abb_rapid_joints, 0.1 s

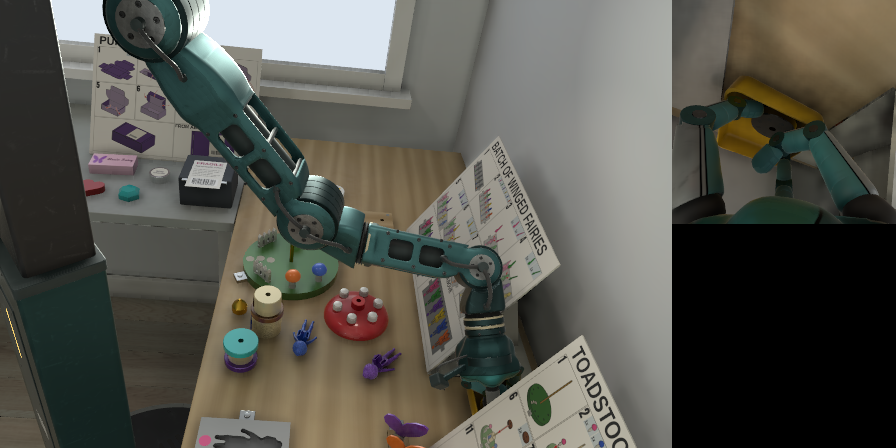R joints 48 33 54 -41 -72 -84, 397 -446 17, 18 -17 -97, 64 77 -1, 50, tips 0 -35 144, -19 -11 100, -38 22 156. Torso joints 680. Base. Camera -238 -715 785, 56 60 -58, 77 -63 10
MoveAbsJ [47.7,33.3,53.6,-40.9,-71.5,-84.4], vmax, fine, tool0;
g_MoveTo 50.2;
Set_thumb [0.0,-34.8,144.1];
Set_index [-18.8,-10.8,99.5];
Set_middle [-37.9,21.9,156.4];
Set_torso [680.0];
Set_base [0.0,0.0,0.0];

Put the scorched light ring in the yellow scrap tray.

g_MoveTo 35.3;
Set_thumb [0.0,-26.1,140.8];
Set_index [-18.5,-11.3,99.3];
Set_middle [-24.9,13.9,153.8];
Set_base [0.1,0.0,0.0];
